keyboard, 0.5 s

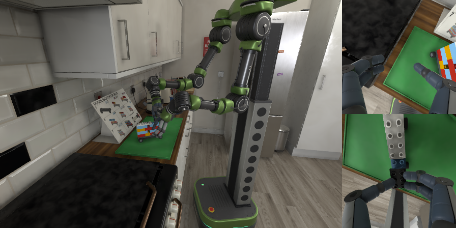R -91 414 994, 2 100 -5, -36 5 93, 15, tips 0 -16 128, 12 17 131, -12 16 131. L -91 401 790, -57 81 -13, -23 0 97, 60, tips 0 39 137, 12 -38 138, -12 -38 138. Base. Camera 1460, 0 35 94, 100 0 0

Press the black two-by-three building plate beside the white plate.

R> a14 f4 s4 i1 x15
